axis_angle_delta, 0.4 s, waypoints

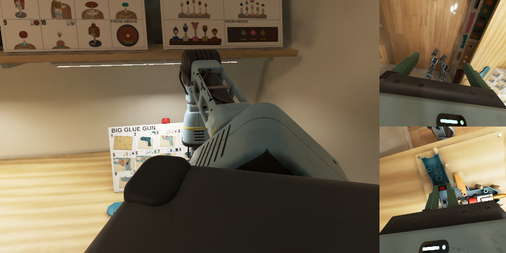R 141 -414 54, -16 30 -94, 89 45 0, 19. L 456 252 430, 0 -1 -100, 41 -91 1, 110. Base. Head -70 34. Camera 71 -84 661, 28 -78 -55, -94 -34 0

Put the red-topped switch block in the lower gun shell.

right position: 0.0 0.0 -0.8; gripper: 1.4
left position: 0.0 0.0 0.0
base: 0.0 0.0 0.0
